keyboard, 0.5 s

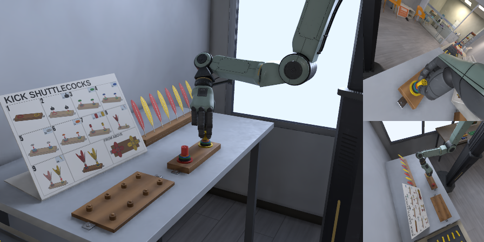R 90 436 1196, 0 100 -7, -17 -7 -98, 11, tips 19 41 147, 31 71 150, 7 72 149, -13 51 68. Base. Camera 1344, 0 31 95, 100 -1 0

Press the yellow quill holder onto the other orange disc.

> f7 x11 thumb 2 0 0 index 0 -1 -1
